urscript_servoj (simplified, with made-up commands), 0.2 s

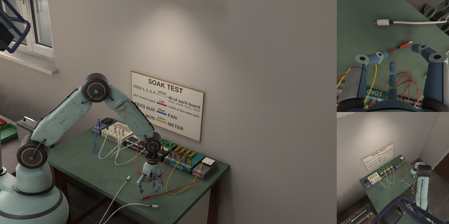R joints 45 34 105 11 35 -142, 330 -349 56, 1 0 -100, 1 100 0, 47, tips 0 -21 147, 47 27 147, -16 9 147. Torso joints 262. Base. Camera -738 -1161 1131, 74 51 -45, 58 -81 3
servoj([0.7768, 0.5892, 1.8327, 0.1841, 0.6128, -2.4787])
rq_move(171)
set_thumb([0.000, -0.021, 0.147])
set_index([0.047, 0.027, 0.147])
set_middle([-0.016, 0.009, 0.147])
set_torso([0.262])
set_base([0.000, 0.000, 0.0000])

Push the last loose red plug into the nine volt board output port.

servoj([0.7770, 0.6206, 1.8477, 0.2047, 0.5552, -2.4662])
set_thumb([0.000, -0.022, 0.147])
set_index([0.046, 0.027, 0.147])
